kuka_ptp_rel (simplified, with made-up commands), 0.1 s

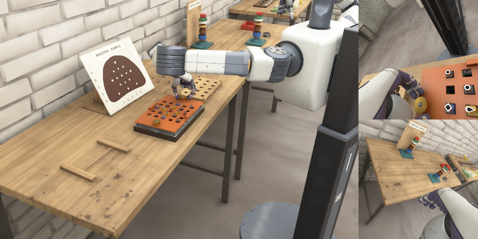R joints 119 75 -75 129 -94 113 -105, 398 -341 327, 0 0 -100, 88 -48 0, 96, tips 15 -12 123, 21 106 124, 4 106 125, -13 107 122, -28 104 102. L joints 99 57 -112 93 132 -80 -99, 464 263 60, -1 1 -100, 58 81 0, 36, tips 15 -22 124, 24 -72 125, 6 -72 125, -10 -39 64, -22 -39 59. Torso joints 657. Base. Camera -548 1207 726, 64 -59 -49, -67 -74 0

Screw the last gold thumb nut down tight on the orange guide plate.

R: PTP_REL {A1 -0.03, A2 0.08, A3 -0.01, A4 0.05, A5 -0.02, A6 -0.05, A7 -0.02}
L: PTP_REL {A1 1.04, A2 3.51, A3 -0.85, A4 4.17, A5 -3.03, A6 7.21, A7 10.88}
L: GRIP(35.7)
L: SET_ring({ring_x 0.1, ring_y -0.9, ring_z 1.4})
